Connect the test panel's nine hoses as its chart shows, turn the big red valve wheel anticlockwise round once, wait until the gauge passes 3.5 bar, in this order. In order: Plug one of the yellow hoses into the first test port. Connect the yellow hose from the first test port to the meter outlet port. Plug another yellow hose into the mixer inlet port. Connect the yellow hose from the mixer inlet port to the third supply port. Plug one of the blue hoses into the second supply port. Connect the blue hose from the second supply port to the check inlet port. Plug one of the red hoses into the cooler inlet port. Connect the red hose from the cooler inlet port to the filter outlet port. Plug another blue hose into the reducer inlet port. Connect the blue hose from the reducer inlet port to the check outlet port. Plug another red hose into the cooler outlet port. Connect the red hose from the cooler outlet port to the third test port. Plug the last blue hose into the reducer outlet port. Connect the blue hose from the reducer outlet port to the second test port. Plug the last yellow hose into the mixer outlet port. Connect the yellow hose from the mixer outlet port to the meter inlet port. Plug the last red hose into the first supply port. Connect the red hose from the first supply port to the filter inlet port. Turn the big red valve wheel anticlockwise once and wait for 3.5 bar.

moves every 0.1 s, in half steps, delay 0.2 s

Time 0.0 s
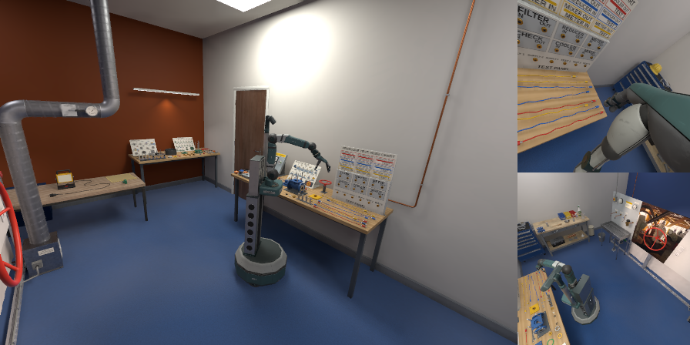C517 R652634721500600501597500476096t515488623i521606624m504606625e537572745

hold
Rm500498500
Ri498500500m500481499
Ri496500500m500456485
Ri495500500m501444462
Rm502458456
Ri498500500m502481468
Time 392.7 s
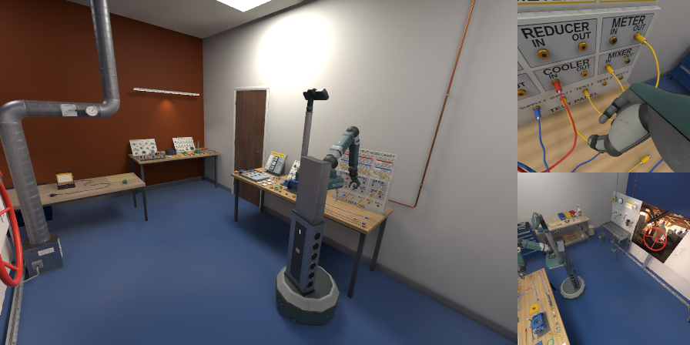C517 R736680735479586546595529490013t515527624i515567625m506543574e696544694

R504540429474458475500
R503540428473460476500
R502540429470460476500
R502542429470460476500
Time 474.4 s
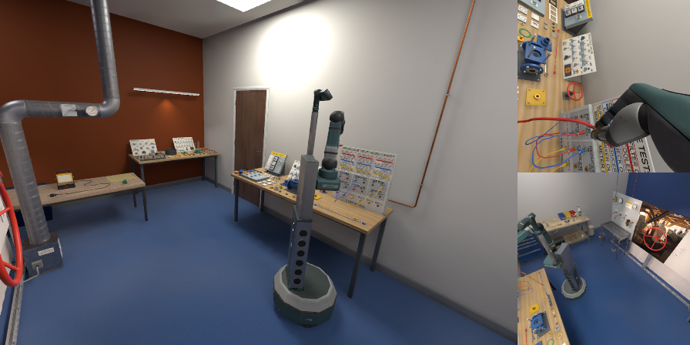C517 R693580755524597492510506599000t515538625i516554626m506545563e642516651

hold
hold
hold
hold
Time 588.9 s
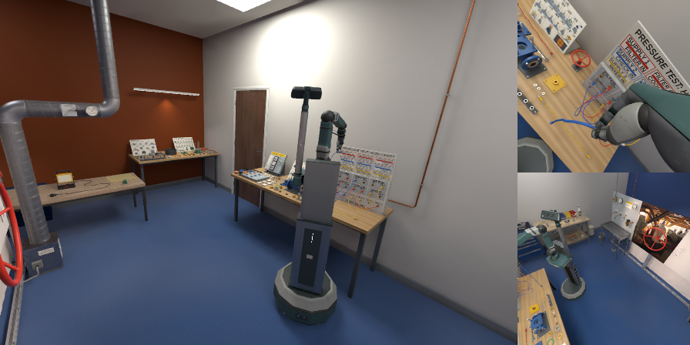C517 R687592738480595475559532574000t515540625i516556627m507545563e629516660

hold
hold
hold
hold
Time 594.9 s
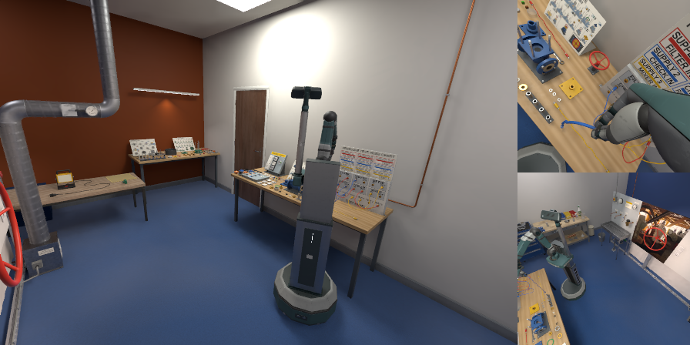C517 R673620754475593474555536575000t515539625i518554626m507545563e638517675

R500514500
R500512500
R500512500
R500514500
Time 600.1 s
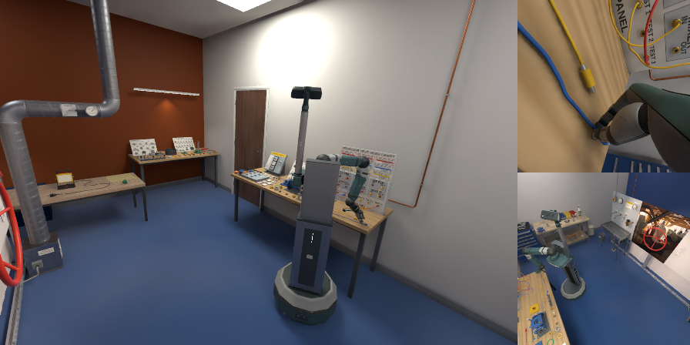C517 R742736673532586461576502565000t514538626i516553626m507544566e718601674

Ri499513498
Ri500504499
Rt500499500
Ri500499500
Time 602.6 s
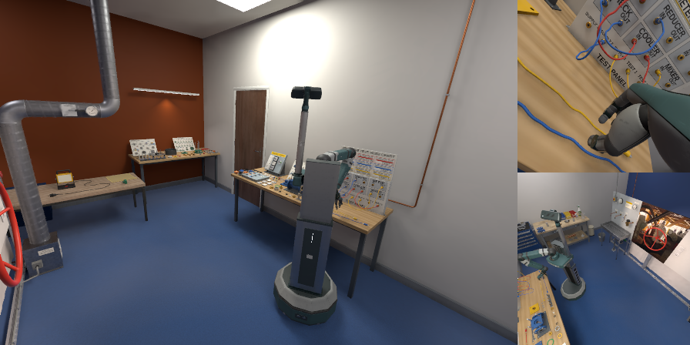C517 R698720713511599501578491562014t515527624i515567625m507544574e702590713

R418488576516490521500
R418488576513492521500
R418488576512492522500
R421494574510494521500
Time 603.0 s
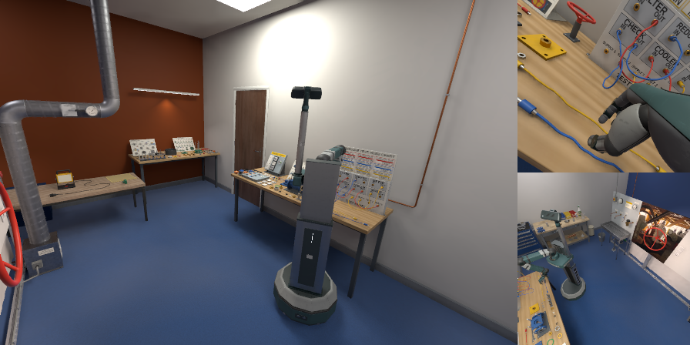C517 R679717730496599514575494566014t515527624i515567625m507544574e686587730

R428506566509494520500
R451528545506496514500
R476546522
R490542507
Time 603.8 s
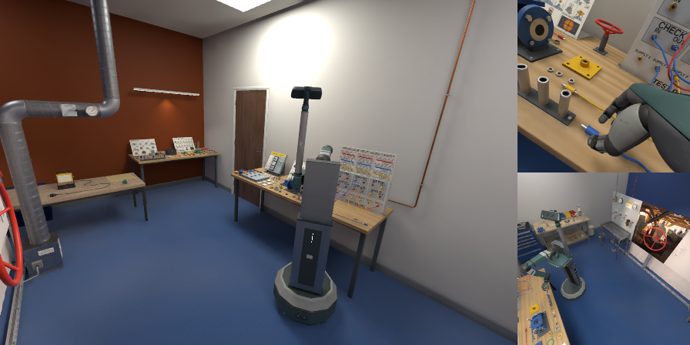C517 R659725748476595522571502570014t515527624i515567625m507544574e665593743

hold
R501500501503506503500
R506500503506510506500
R510506504509514508500
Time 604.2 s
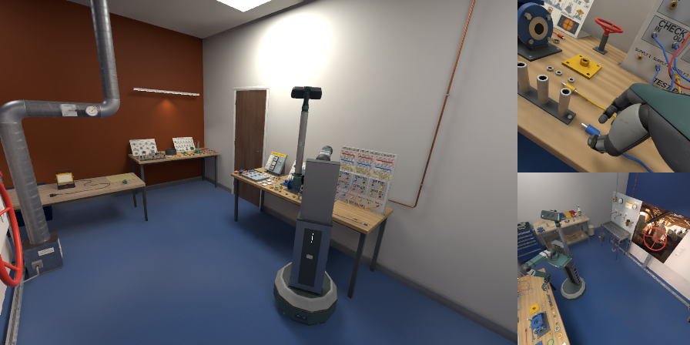C517 R659725748477595522571501570014t515527624i515567625m507544574e665594743

R511514505511518508500
R511528505509512506500
R510540507503506503500
R507540504
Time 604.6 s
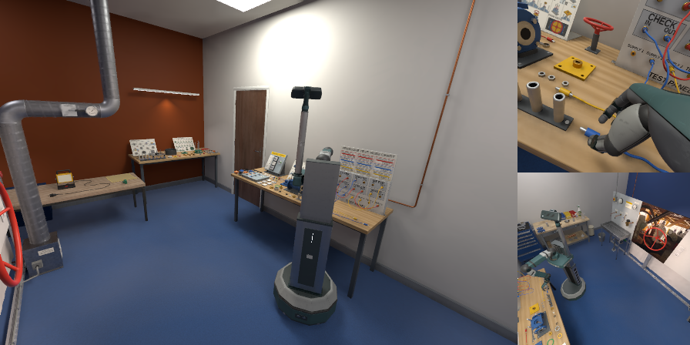C517 R660727749474592530578502562014t515527624i515567625m507544574e666597743

R504534501
R503524500
R503514500
R501508499
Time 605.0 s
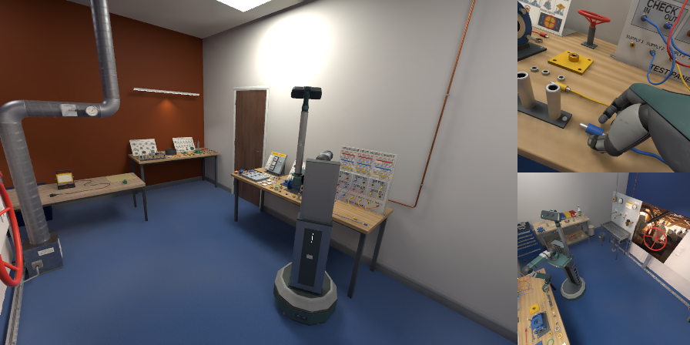C517 R662736750474591532580502560014t515527624i515567625m507544574e667607742

hold
hold
Rt500505500i500496500
hold
hold
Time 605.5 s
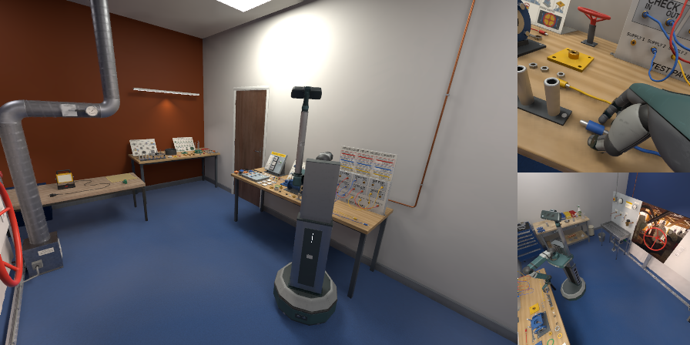C517 R662737750474591532580501560014t515527624i515567625m507544574e667607742

Rt500505500i500495500
Ri500495500
R499502499t499504500i500495500
Rt499505500i500494500
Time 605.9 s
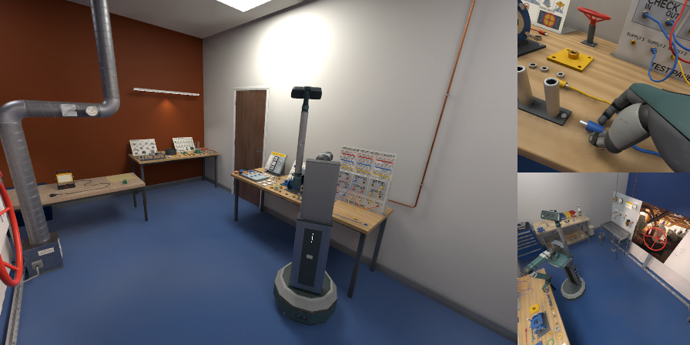C517 R662737750474591533580501560007t516532624i516564626m507544574e667607742

Rt500503499i500495499
Rt501510496i502488496m500500498
Rt502517494i503482493m500500497
Rt502519493i503480492m500500497
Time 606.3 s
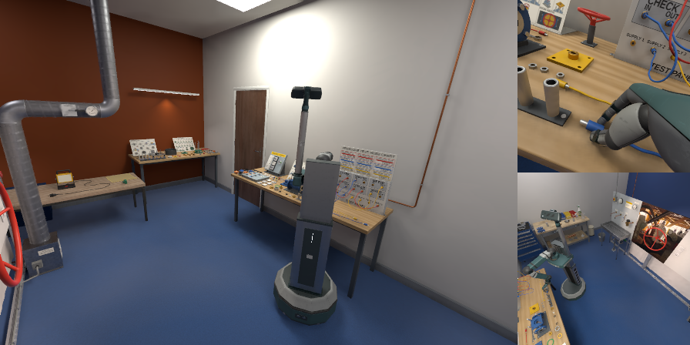C517 R662736750474591533580501560003t515535625i515562627m507544574e668607742

Rt502520493m500500497
Rm500500497
Rm500500497
Rm500500497
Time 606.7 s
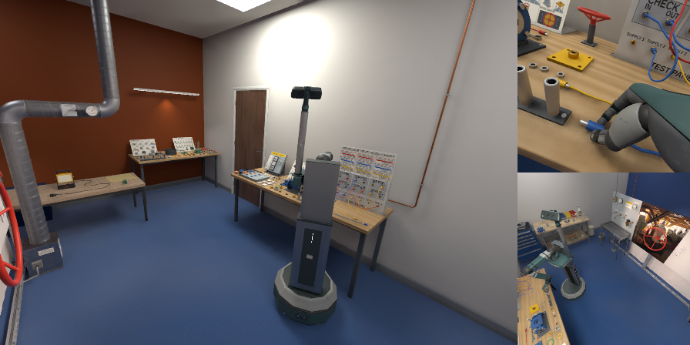C517 R662737750474591532580501560002t515535624i515560625m507544570e667607742

R500500500
R500498500m500500497
R500494500t502517494i503484494m500500497
R500486500t501511497i502490497
R499474499t501509497i501492497m500501497
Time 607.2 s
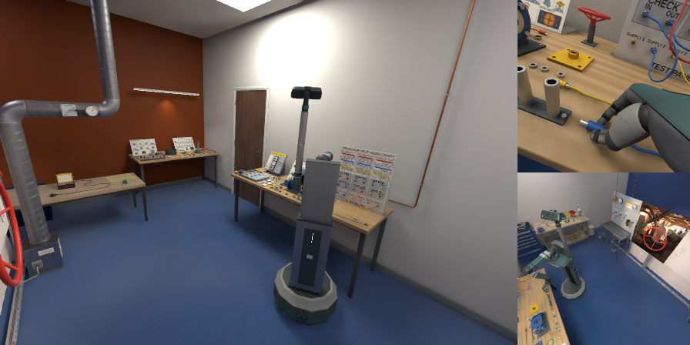C517 R662736750474591532580502560002t515535624i516560625m507544565e667607742

R500466500
R500462500
R500470500
hold
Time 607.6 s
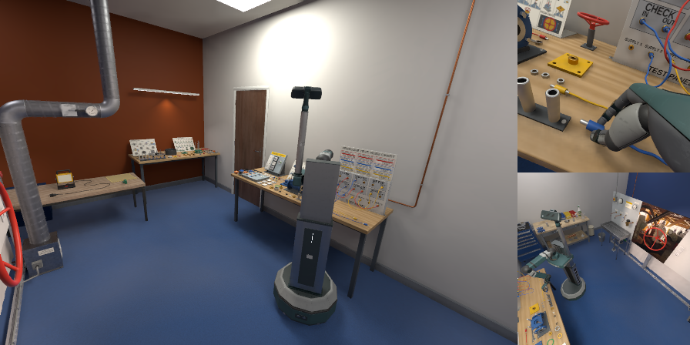C517 R662729750474591532580502560003t515535624i515561625m507545563e668600742

hold
hold
hold
hold
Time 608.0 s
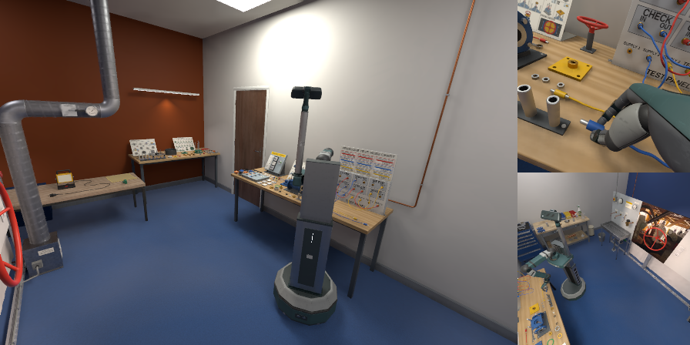C517 R662728750474591532580502560003t515535624i515561625m507545562e667598742

hold
hold
hold
hold
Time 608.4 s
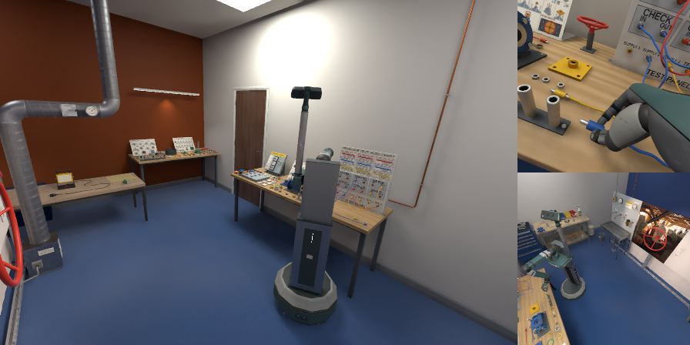C517 R662728750474591532580502560003t515535624i515561625m507545562e667598742

Rt502512496i502487496
Rt502514496i502486496
Rt502514495
hold
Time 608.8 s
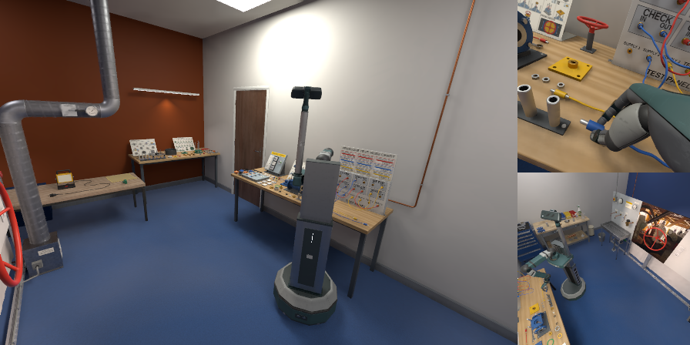C517 R662728750474591532580502560003t516535624i515561625m507545562e667598742

hold
hold
hold
hold
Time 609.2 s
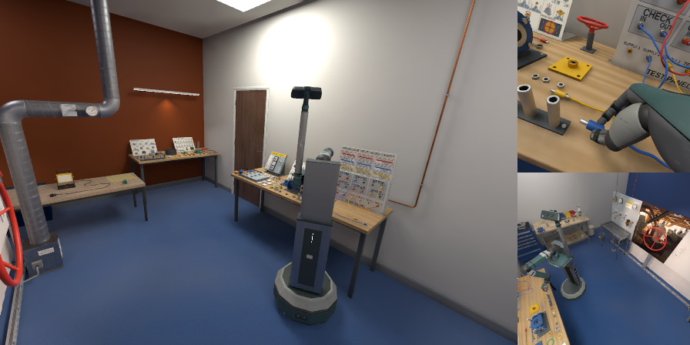C517 R662728750474591532580502560002t516536624i515561626m507545562e667598742

hold
R511488500500506503500t502516495i503483494
R524474498500514506500t501517494i503482493
R540458496500520508500
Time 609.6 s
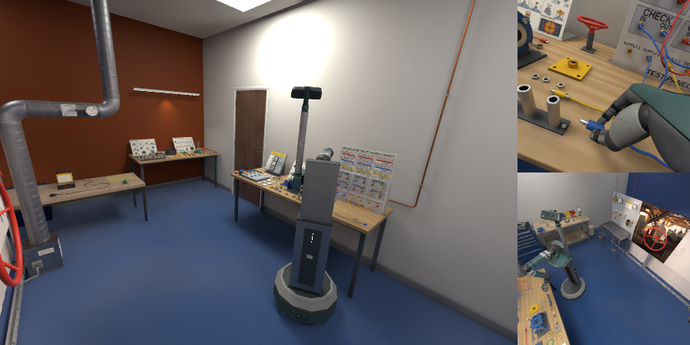C517 R662728750474591532580502559002t516536624i515561626m507545562e667598742

R552444495499526510500
R568426493499534516500t502517494
R578414492500540517500
R585416490500542517500t503521492i504479492
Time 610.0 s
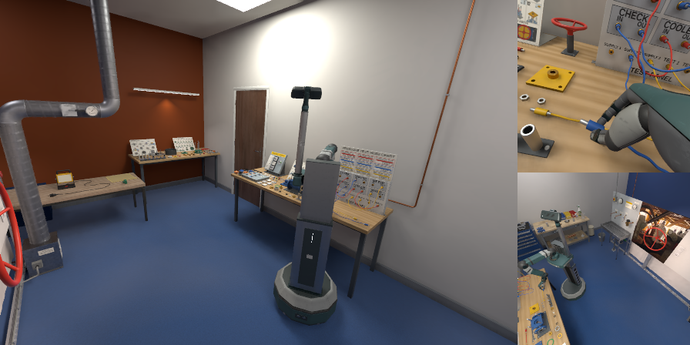C517 R672717750473589537589508545002t515536624i515560625m507545562e673588738

R588422490500542517500t503525490i505476490
R589428491500540517500t503528487i505472487
R589430491500540517500t503531485i506469485
R589432489502540518500t504534483i507466482
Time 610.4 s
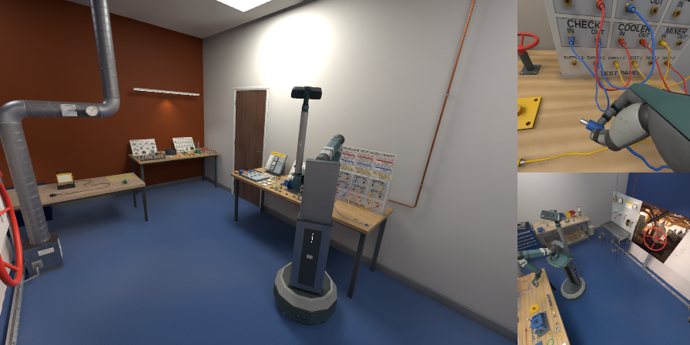C517 R692697748474585547597523512002t516536624i515560625m507545562e681560721

R589434489502540516500t504535481i507465480
R589436489502538516500
R589438489502536516500
R589442489502536516500
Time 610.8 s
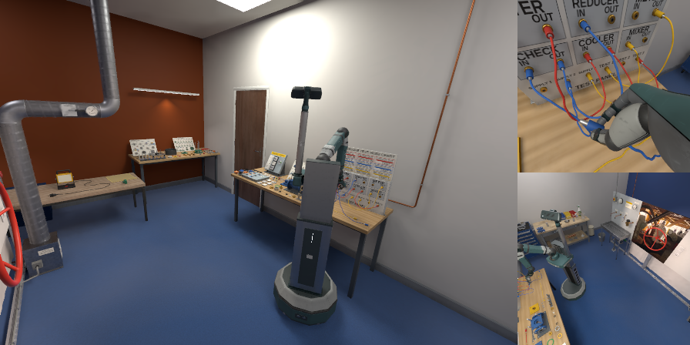C517 R711682747479580556592536484001t515537624i516560625m507545562e681545708

R589444489503536514500
R589448489503536514500
R590452490503536514500
R595460491503536514500
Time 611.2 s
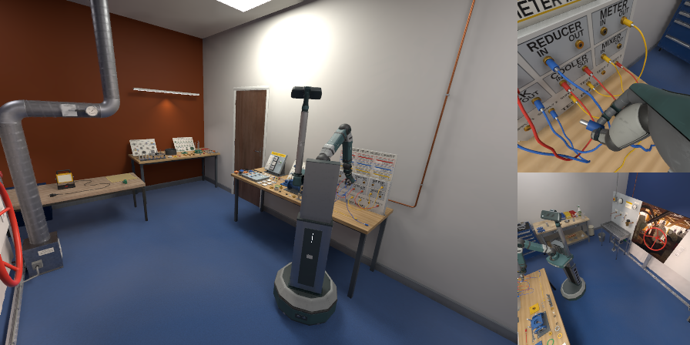C517 R728671746485577562581545464001t515537624i516560625m507545562e680540700

R599474490503536514500
R596498493503534514500
R590518498502530513500
R572526511502520507500t506534482
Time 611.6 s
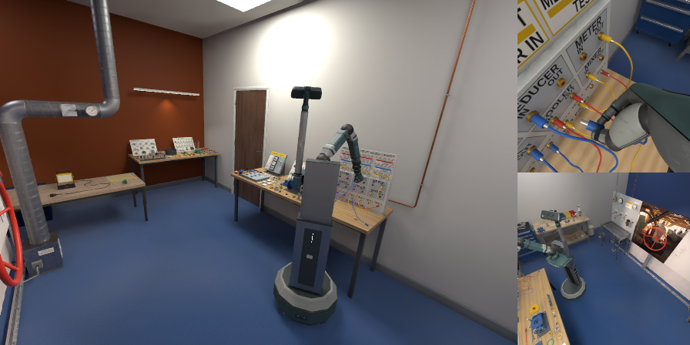C517 R749664745494574567563555445001t515537624i516560625m507545562e684540696

R553524520501508501500
R534516519500502500500
R520508514
R509504506t505529486i506470485
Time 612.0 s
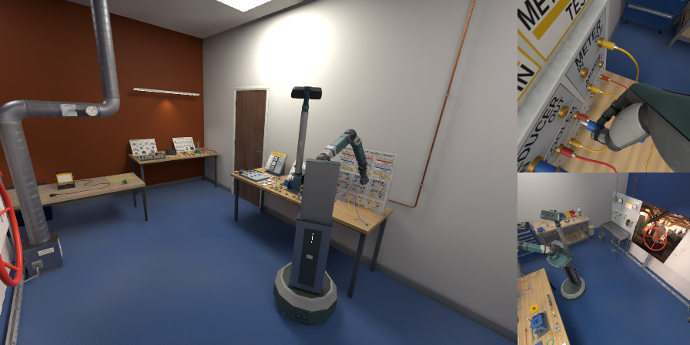C517 R763669748498573568553558438001t515537624i516560625m507545562e692550698

Rt504522491i504477490m500501499
R500500500t503516495i503483494
Rt503516494
Rm500500501
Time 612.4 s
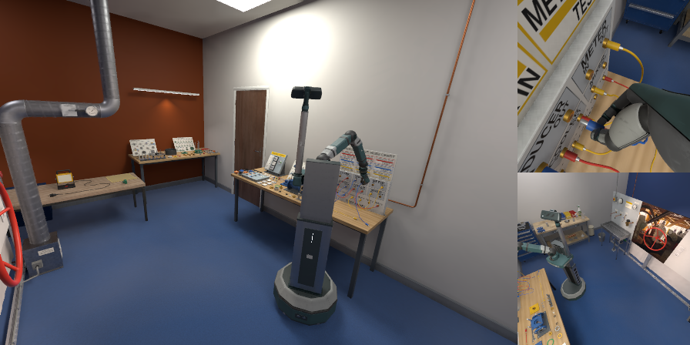C517 R765670749498573568553559438002t516536624i516560625m507546562e694553699

hold
hold
hold
hold
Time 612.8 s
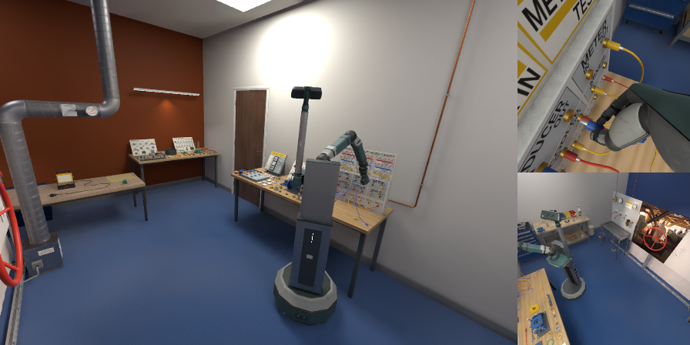C517 R765670749498573568553559439002t516536624i517560626m507546562e694553699

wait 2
R501500501
R504500504501498499500
R509500506500498497500
R509500506500498497500
R507500507501500499500
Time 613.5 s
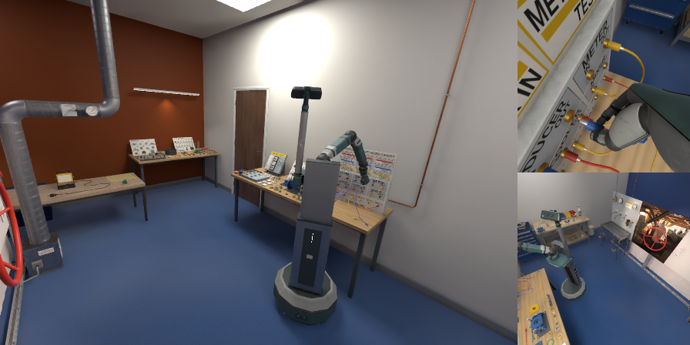C517 R765670750498573568554558439002t516536624i517560626m507546562e694553700

R507500507
R507500507
R507500507
R506500506
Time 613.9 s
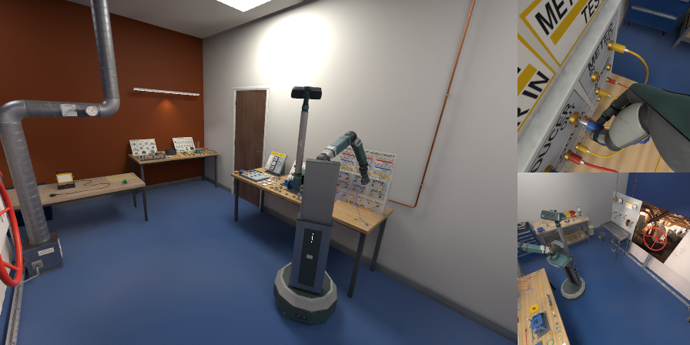C517 R767670751498573568554558439002t516536624i517560626m507546562e695554700

R506500506
R504500504
hold
Rt504520492i503479491m500499500
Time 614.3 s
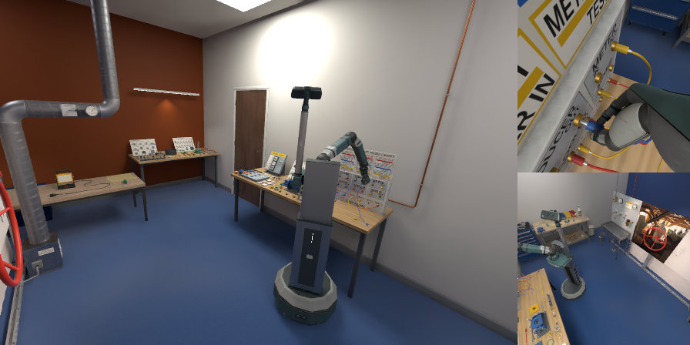C517 R769670753498573568554558439002t516536624i517560626m507546562e695556701

Rt504524490i504475489
Rt505528487i505471486
Rt505533484i506468484
R501500501t505529486i506471486
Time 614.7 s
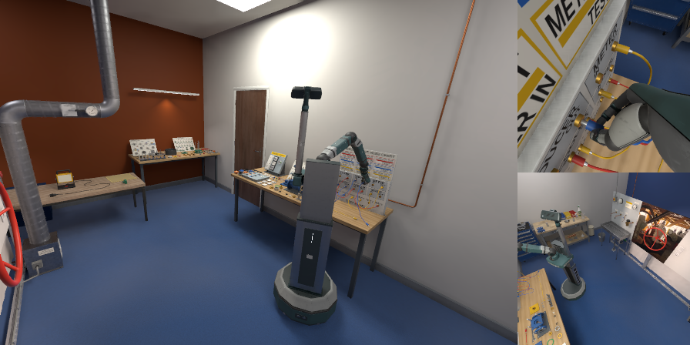C517 R769670753498573568554558439002t517536624i516560625m507545563e695556701

R503498503t505532484i507468484
R504498504t505535481i507465481
R506498506
R504498507
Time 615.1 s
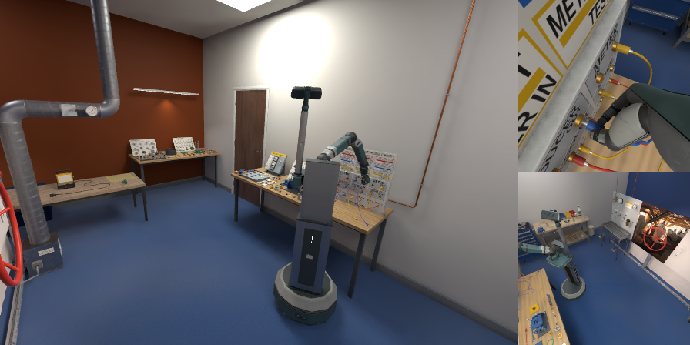C517 R769670753498573568554558440001t517537624i516560625m507545562e695556701

R506498508t506534482
R507498510
R507498510
R506498508
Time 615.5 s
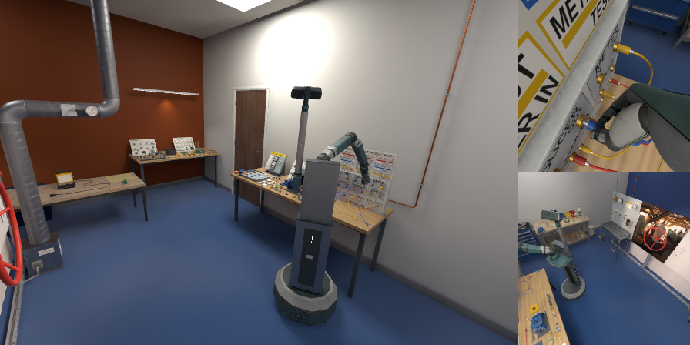C517 R769670754498573568554558439000t516537624i516560625m507545562e696557701

hold
hold
Rt505532484i507466482
R503500503t502516494i503482494
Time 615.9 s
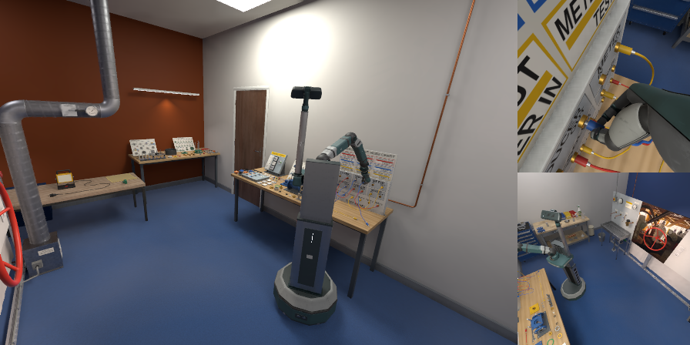C517 R770670754498573568554558439000t516537624i516560625m507545562e696557701

R501500499t500499500i500501500
R500500497t500498500i500502500
R496502496t500496500i500504500
R491504492
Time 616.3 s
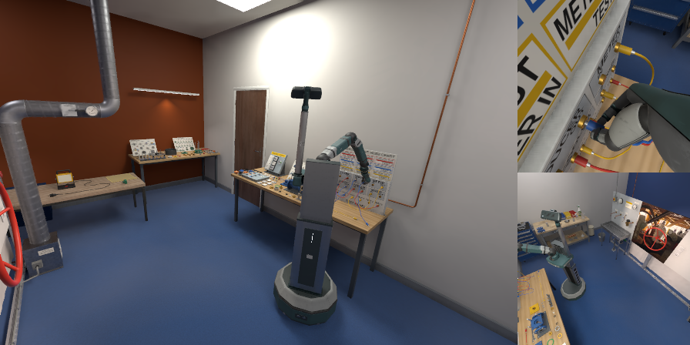C517 R770670754498573569554558440003t516535624i515562626m507545562e696556701

R487504487
R487504487t500497500i500499500m500500502
R488504489499498499500m500499505
R491502492m500499504
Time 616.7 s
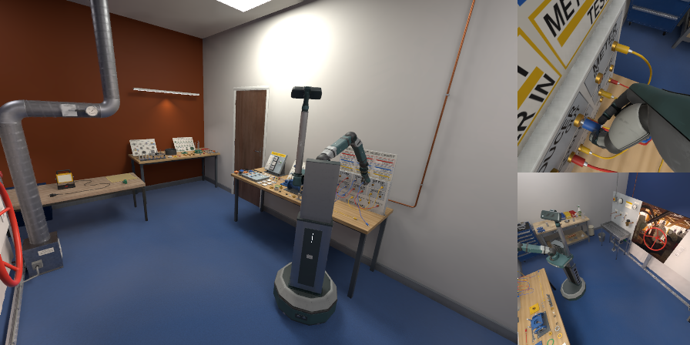C517 R768670752498573569555558440007t516533624i515565626m507545562e695555701

R497500497m499499507
Rt500499501m499500505
Rt499500501
Rt499504501i500494500m500500504
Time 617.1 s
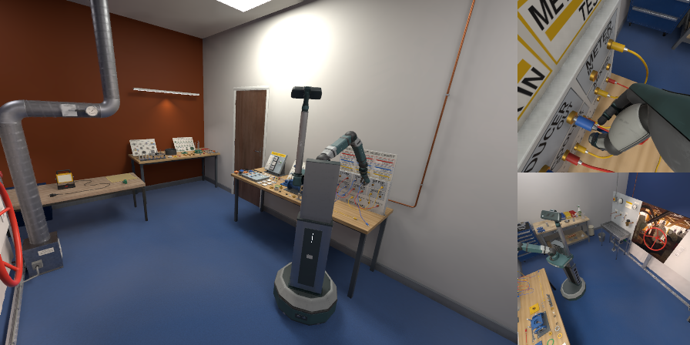C517 R766671750498573568555558440008t516530624i516564626m506543569e695554700

Rt499506500
R499500501t500507500i501493500m500500503
Rt500507500i501493500
Rt500506500i501493500
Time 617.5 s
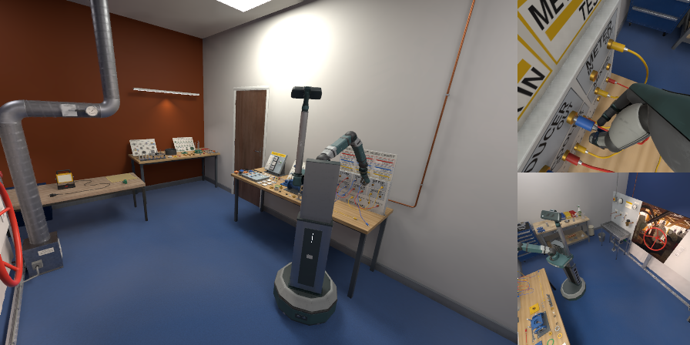C517 R766671750498573568555558440002t515534625i516559626m506543574e695554700

Ri500496499
Rt501508497i502490497m500500499
Rt501514495i502486495m500500497
Rt502519494i503483494
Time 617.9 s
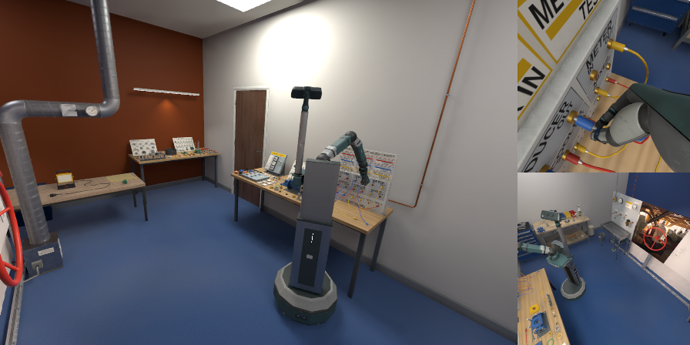C517 R766671751498573568555558440000t515537626i516555626m506543574e695554700

Rm500500497
Ri503484494m500500497
R501500501m500500497
Rm500500497
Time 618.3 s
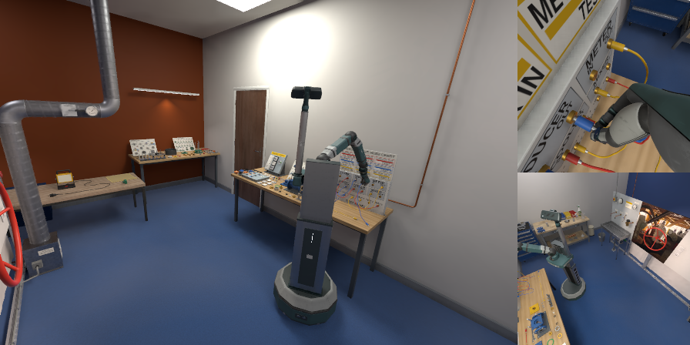C517 R766671750498573568555558440000t515537626i517553626m506544571e695554700

R503500503
R507500507m500500497
R512498511
R514496514501500499500m500500497
